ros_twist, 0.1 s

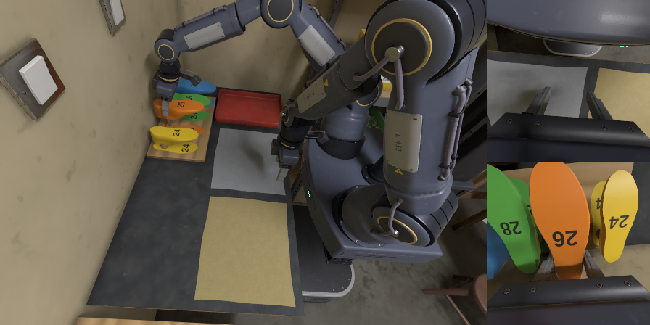R 664 -223 878, 18 0 -98, 0 100 0, 48. L 267 -21 849, 0 0 -100, 1 100 0, 66. Base. Camera 423 419 1414, -6 -62 -78, -99 -4 10

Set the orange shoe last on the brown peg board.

right_twist: {linear: {x: 0.004, y: -0.004, z: -0.038}, angular: {x: 0.00, y: 0.00, z: 0.00}}
right_gripper: {position: 0.039}
left_twist: {linear: {x: 0.000, y: 0.000, z: 0.000}, angular: {x: 0.00, y: 0.00, z: 0.00}}
left_gripper: {position: 0.066}
cmd_vel: {linear: {x: 0.000, y: 0.000}, angular: {z: 0.00}}
